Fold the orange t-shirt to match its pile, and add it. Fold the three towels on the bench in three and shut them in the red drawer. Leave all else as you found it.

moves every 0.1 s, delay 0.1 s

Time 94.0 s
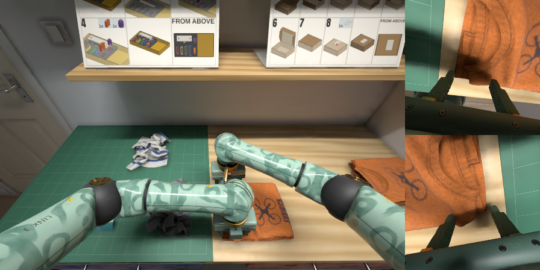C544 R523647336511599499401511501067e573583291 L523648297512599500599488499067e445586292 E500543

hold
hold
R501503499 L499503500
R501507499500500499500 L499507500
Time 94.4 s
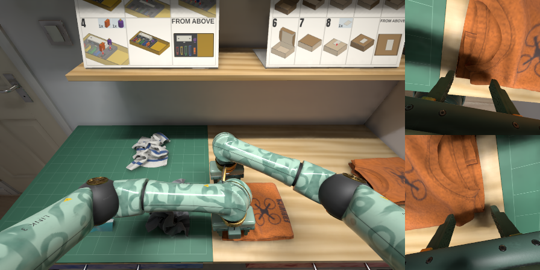C544 R522647336512599499401512501067e572583291 L523647297512599500599488499067e444586292 E500543

R502509499 L499509500
R502509499 L499508500
R502509499501500500500 L498507501
R501508499 L498507501
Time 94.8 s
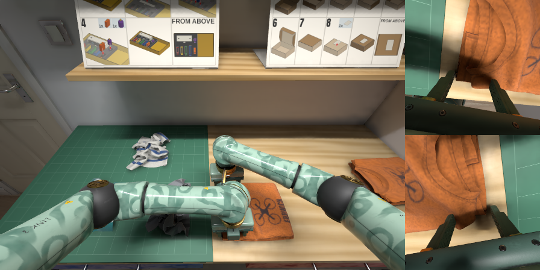C544 R523650336513599499401513501067e572584291 L522651297512599500599488499067e444587291 E500543

R501505499 L499505500
hold
hold
hold
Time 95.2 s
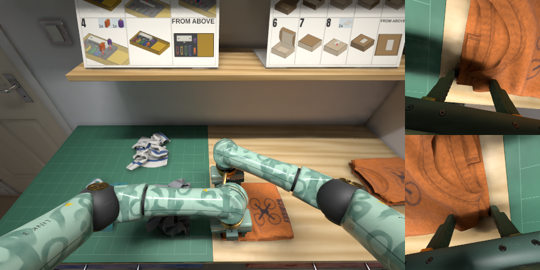C544 R523653336513599500401513501067e572585290 L522653297512599500599488499067e444588291 E500543

hold
R500501499 L500501500
R500503499 L500503500
R500504500 L501503499
R500503500 L501503499
R501503500 L500503500
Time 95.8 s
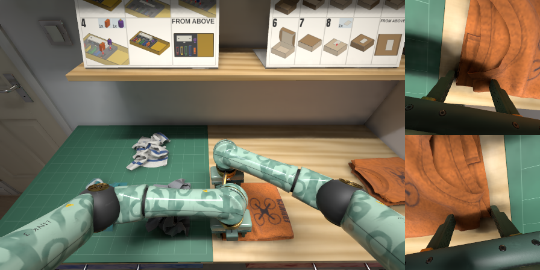C544 R523654336513599500401513501067e571585290 L522654297512599500599488499066e444588290 E500543

R501503499 L500503500
R501503499
L500502500499500500500
hold
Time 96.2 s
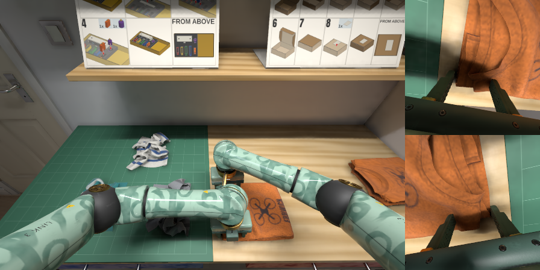C543 R523654336512599500401512501066e571586290 L522654297512599500599488499066e444589290 E500543

L500503500
hold
hold
hold
R501503500500500498494 L500503500500500499494
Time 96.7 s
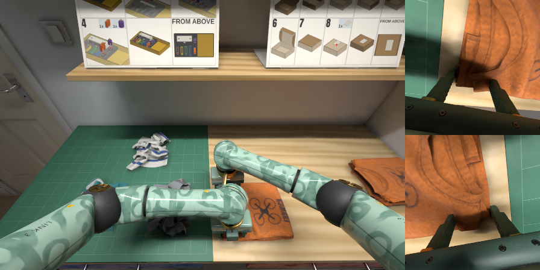C543 R523654336512599500401512501066e571586290 L522654298512599499599488499066e444589290 E500543

R501503500500500496500 L500502499500500496500
R501503500500500494494 L501502500500500494494
R501504500500500493500 L501503500499500493500
R502503500500500495494 L501503500500500494494
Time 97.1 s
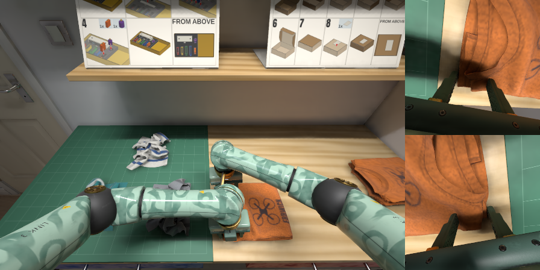C543 R523654336517598500402517501054e569585291 L522654298517599500599483499055e442589290 E500543

R502504500500500497500
R502503500500500498494 L503503500499500498494
hold
R502503500500500499494 L503502500500500499494
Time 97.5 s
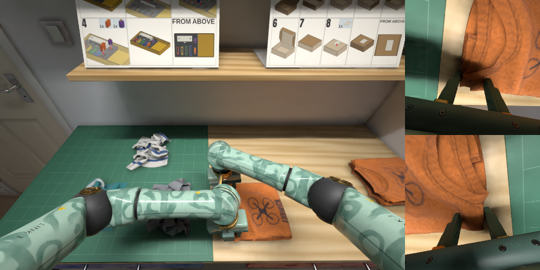C543 R523654336521598500402521501043e567585291 L521654298520598499598480499044e440590289 E500543

hold
L502502500500501499497
hold
R500500500500500500500 L500500500500500500500
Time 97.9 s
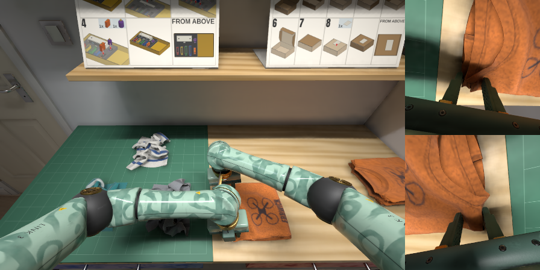C543 R523654336521598500402521501037e567585291 L522654297520598500598480499036e440590289 E500543

hold
hold
hold
L500500500500500500503
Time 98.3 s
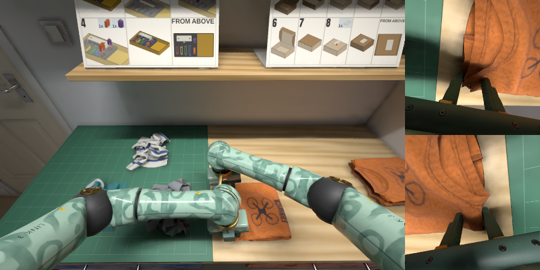C543 R523654336521598500402521501037e567585291 L522654297520598500598480499036e440590289 E500543

R500500500 L500500500
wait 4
R500500500500500500493 L500500500500500500493
R500501500500500498500 L500501500500500498500
R500502500500500496493 L500502500500500495493
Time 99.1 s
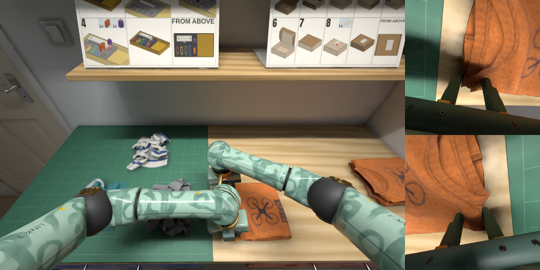C544 R523654336521598500402521501031e567585291 L522654297520598500598480499032e440590289 E500543

R500502499500500494500 L500502499500500494500
R501502499500500493493 L500502499500500493493
R501503500500500494500 L500502500500500495500
R501502500500500497493 L500503500500500498493
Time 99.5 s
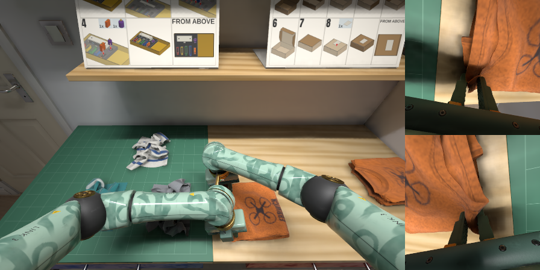C543 R523654336530595500405530501018e562584292 L522654297530596500596470499020e435592287 E500543

R501503500
R501503500500500501495 L500504500500500500494
hold
R500504500 L499503500500500501495
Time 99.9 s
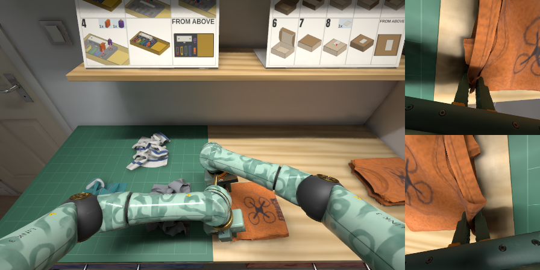C543 R523654336531595500405531501010e561584292 L522654298531595500595469499013e434592287 E500543

hold
R500503499500500500496
hold
R500503500500500501500 L498504500499500501495
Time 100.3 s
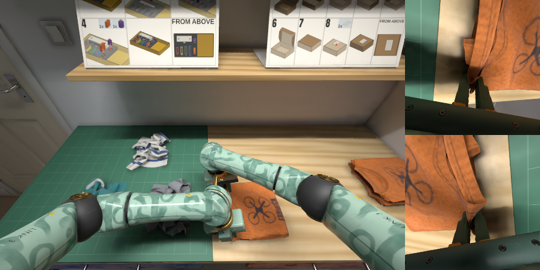C543 R523654336532595500405532501009e561584292 L522654298531595500595469499012e434592288 E500543

hold
hold
hold
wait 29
R500498500500500500500 L500499500500500500500
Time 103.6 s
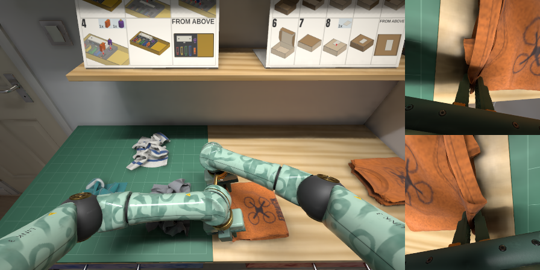C543 R523654336531595500405531501009e561584292 L522654298531595499595469499011e434592288 E500543

R501491499500500499500 L501493500500500499500
R504482500500500497497 L503485500500500498500
R505475500500500496497 L506477500500500496500
R507473500500499495497 L508474500500500495500
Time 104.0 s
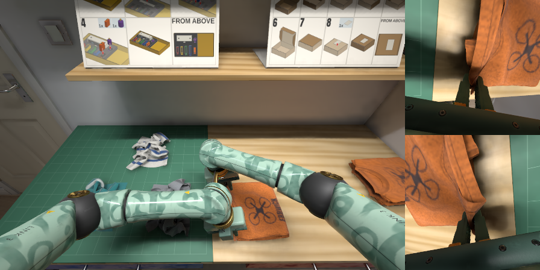C544 R524649335534594500406534501009e563583292 L523649297533594500594467499011e434591288 E500543

R509475500500499495497 L509475500500499495500
R511475500500498495497 L512475501501497495500
R513475501500497495497 L515476501501496494500
R516476501500496494500 L517476501500497494500
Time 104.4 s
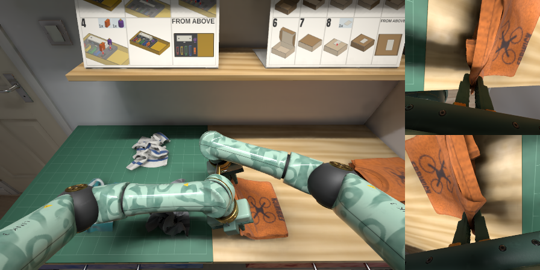C544 R528638336540592501409540499009e566578295 L528638298540592501592460501011e433589290 E500543

R518477502500496494500 L517477502500497495500
R519477502500497494500 L518477502500496495500
R520477502500497495500 L519477502501496494500
R520478503500496495500 L520478502501496494500
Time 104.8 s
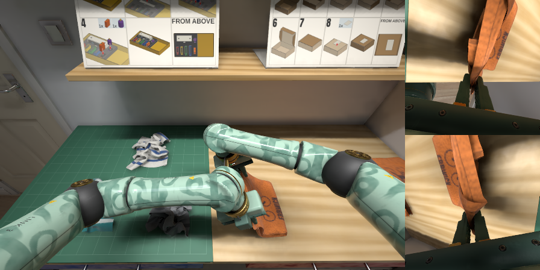C544 R536628336547588504412547494009e572572298 L535628298547588504588453506011e437587292 E500543

R521478503500496494497e514476506 L520479502500496494500
R520479503500496494500e512474506 L519479503501496495500
R519479504500496494500e511474505 L519479504501495495500
R519479504500495494500e511475504 L519479505501494494500
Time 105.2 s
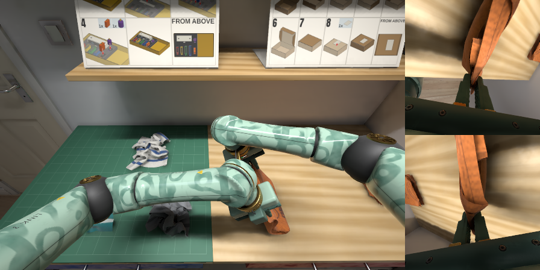C544 R545619338553584508416554489009e578563300 L544619300553584507584447511010e442585293 E500543

R520479505501494494500e512478502 L520479506501494494500
R521479507501494494500e512479500 L521479507502494494500
R521480508501494494500e511479500 L520480507502494494500
R520480509501494494500 L520481508502494494496
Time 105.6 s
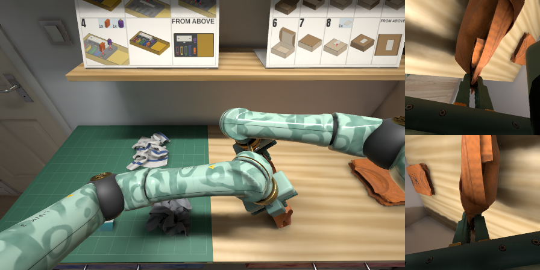C544 R553611340559580514422561483009e584553300 L552611302559580513578440517010e449583294 E500543

R520481509501494494500 L520481510501494494500
R520482510501494495497e511488497 L520482511501494494500
R520484511502494495500e510486497 L520483511502493494500
R519485513502494494500 L519484512502493494500
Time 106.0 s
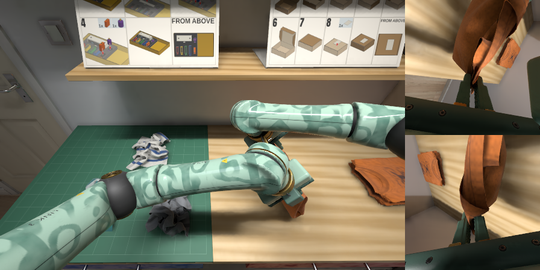C544 R562603345563575520429566477009e589547299 L561603307563575520571434522010e455581293 E500543

R518485514502493494500 L518485514502492495500
R518486517502492495500 L518487516502492495500
R518488518502492495500 L518488518502492495500
R515490518502492496500 L515489518502492495500
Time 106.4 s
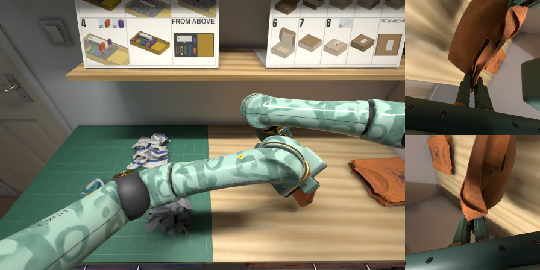C544 R570597351566569529437572472009e593545297 L569597313566570529564428528009e463579292 E500543

R513491517502493496500 L512491517502493496500
R510493513502495497500 L509493513502495497500
R507495509502496498500 L507495509502497498500
R503497504 L503497504501498499500
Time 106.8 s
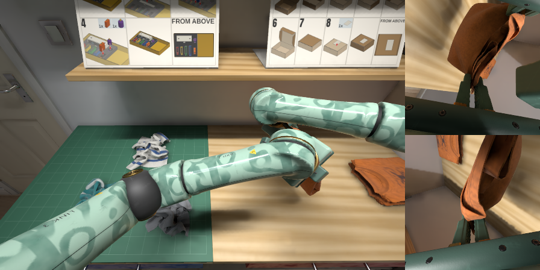C544 R575594358567566536442576469009e596547295 L574594320566566536558425531009e468577291 E500543

L500499501500499499500
R499499500 L499499499
hold
hold
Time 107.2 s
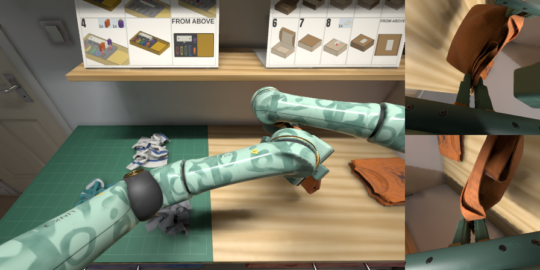C544 R576593358566565537443576469009e597547295 L575594320566565537557424531009e469576291 E500543

hold
hold
hold
hold
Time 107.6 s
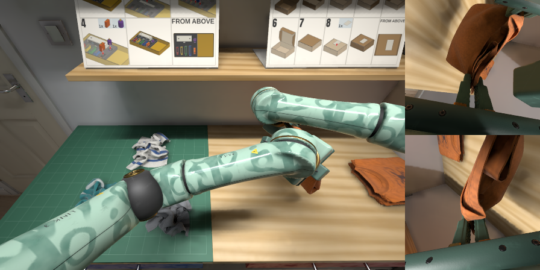C544 R576593358566565537443576469009e597547295 L575594320566565537557424531009e469576291 E500543

hold
hold
hold
hold
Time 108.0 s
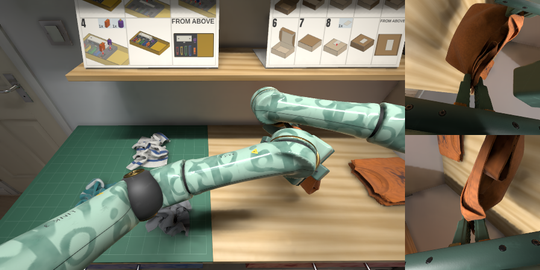C544 R576593358566565537443576469009e597547295 L575594320566565537557424531009e469576291 E500543

hold
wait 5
R500500501 L500500501 B499500500
R500500505 L500500505 B496500500
R500499507 L500499507 B492500500
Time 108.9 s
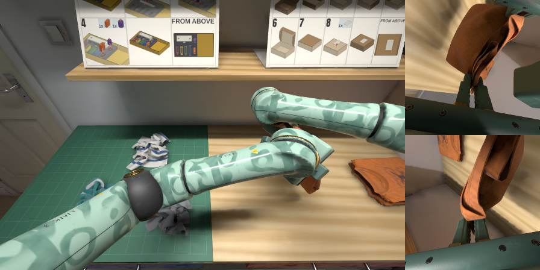C544 R576594359566565537443576469009e597547295 L575594321566565537557424531009e469576291 E500543

R500498507 L500498507 B491500500
R500498506 L500498506 B492500500
R500500505 L500499505e499496503 B494500500
R500501503
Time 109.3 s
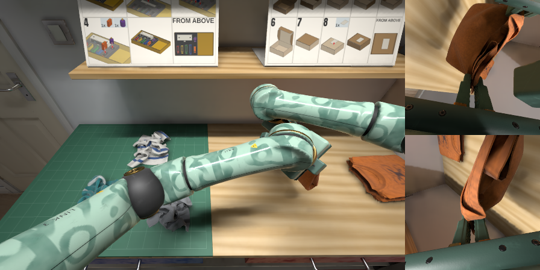C543 R576593362566565537443576469009e595548297 L575593324566565537557424531009e469575292 E500543

hold
hold
hold
hold
Re500491501
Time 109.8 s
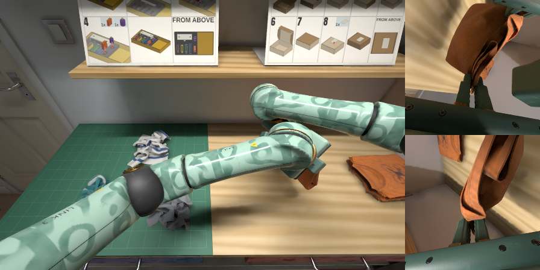C544 R576593363566565537443576469009e595548296 L575593324566565537557424531009e469574292 E500543

Re498479503
R499499499e495471504
R499499499e492469504
Re491469503
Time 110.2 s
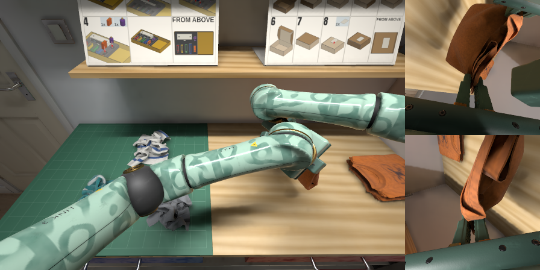C544 R576593362567565537443576469009e594541297 L575593324566565537557424531009e469574292 E500543

Re489472503
Re487471502
Re484471502
Re484475502
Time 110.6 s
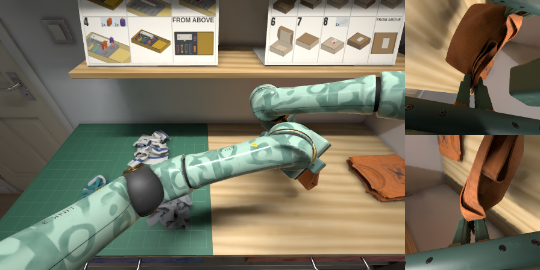C544 R576594363567565537443576469009e589528298 L575594324566565537557424531009e469574292 E500543

hold
hold
hold
R500500499500500500500
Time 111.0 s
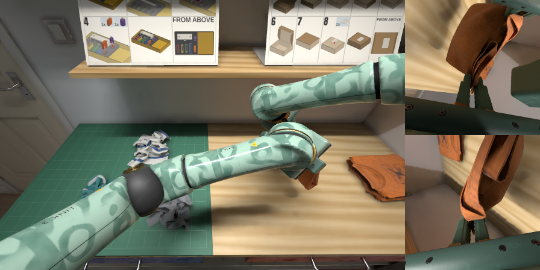C544 R576593362567565537443576469009e585521299 L575593324566565537557424531009e469574292 E500543

hold
hold
R500499500
hold
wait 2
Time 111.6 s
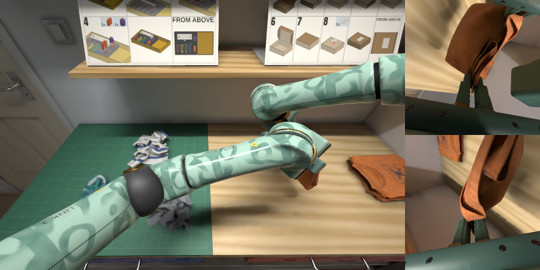C544 R576593362566565537443576469009e585522299 L575593324566565537557424531009e469574292 E500543

hold
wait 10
B500499500
B500496500
B499490500
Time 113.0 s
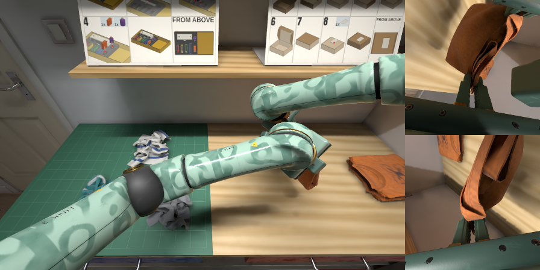C544 R576593362566565537443576469009e585522299 L575593324566565537557424531009e469574292 E500543

B499484500
B498479500
B498473500
B498468501
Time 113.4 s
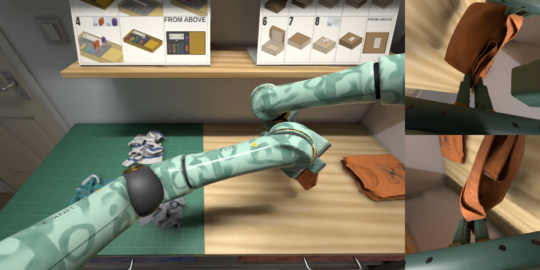C544 R576593362566565537443576469009e584522299 L575593324566565537557424531009e468574292 E500543

B497464501
B497460500
B497455500
B497452500
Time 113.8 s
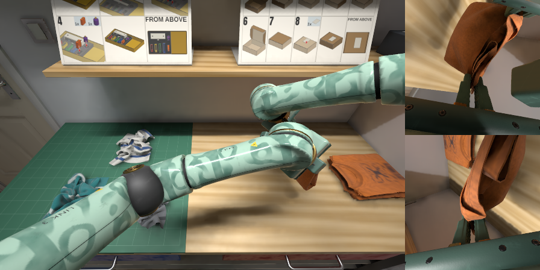C543 R576593362567565537443576469009e583522299 L575593324566565537557424531009e467574292 E500543

B496450500
B496448501
B496446501
B496445500
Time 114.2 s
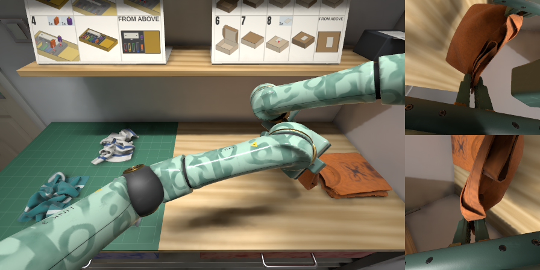C543 R576593362566565537443576469009e583522299 L575593324566565537557424531009e466574292 E500543

B496445500
B496447500
B496448501
B496450501
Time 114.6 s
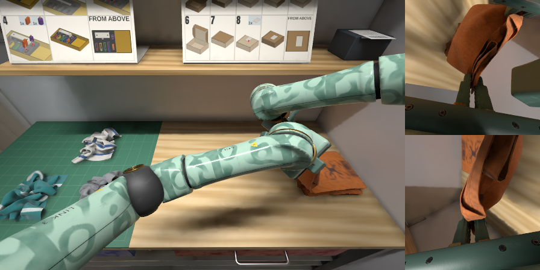C544 R576593362566565537443576469009e582522299 L575593324566565537557424531009e466574292 E500543

B497452500
B497455500
B497459500
B497464500
